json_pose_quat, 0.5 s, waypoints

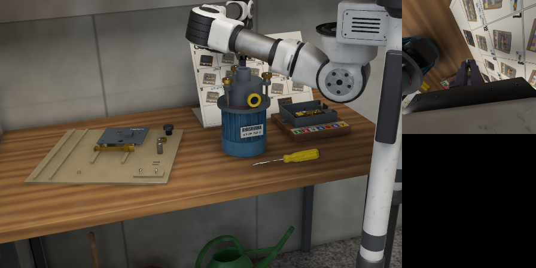R 654 -362 169, 1 0 -100, 52 -86 0, 9. Base. Camera 10 1050 663, 46 -79 -41, -88 -48 -5
{"arm": {"position": [0.654, -0.362, 0.169], "rotation": [0.000, -0.963, -0.268, -0.004], "gripper": 0.009}, "base": [0.000, 0.000, 0.000]}

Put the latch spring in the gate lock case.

{"arm": {"position": [0.514, -0.406, 0.107], "rotation": [-0.001, -0.929, -0.369, -0.001], "gripper": 0.000}}
